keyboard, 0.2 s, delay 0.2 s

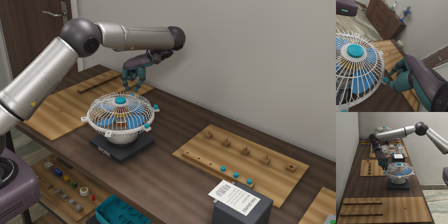R -111 589 1134, -14 99 3, -97 -14 20, 5, tips 15 32 124, 16 62 125, 6 43 74, -10 40 64, -22 40 58. Base. Camera 751, 2 52 86, 100 -3 0

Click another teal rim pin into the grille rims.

> z4 little 1 -1 2
